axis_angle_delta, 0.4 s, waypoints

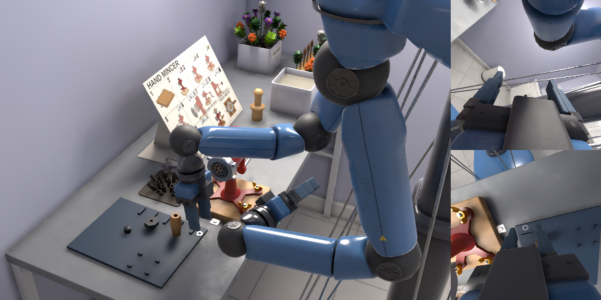R 406 103 60, -17 4 -98, 10 100 2, 40. L 181 13 157, -35 -94 0, -49 18 85, 94. Base. Camera -43 938 901, 35 -76 -55, -90 -43 1

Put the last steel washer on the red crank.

right position: -0.5 0.0 0.2; rotation: -0.12 -0.17 -0.98 11.3; gripper: 2.6
left position: 0.0 0.0 0.0
base: 0.0 0.0 0.0
